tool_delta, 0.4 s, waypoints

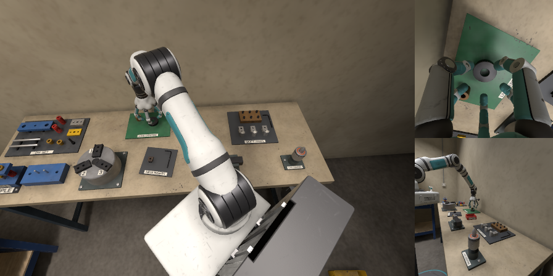R -308 777 680, 1 100 -1, -45 0 -90, 70, tips 0 -43 147, 41 -13 147, 25 35 147, -25 34 147, -41 -13 147. Camera 842, 0 83 56, 100 0 0

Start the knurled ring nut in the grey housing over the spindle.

R503500541500499500501t500500500i500500500m500500500r500500500l500500500
